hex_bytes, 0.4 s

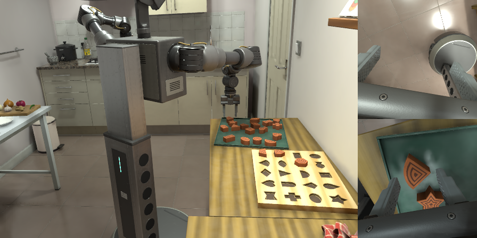R 281 601 1721, 0 100 0, 99 0 -11, 57. L -352 337 2019, 0 100 0, 76 0 -65, 110. Base. Camera 1433, -2 34 94, 100 5 0

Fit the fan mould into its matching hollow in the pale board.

8027FC8D58008008007A4800800800800800800000800800800
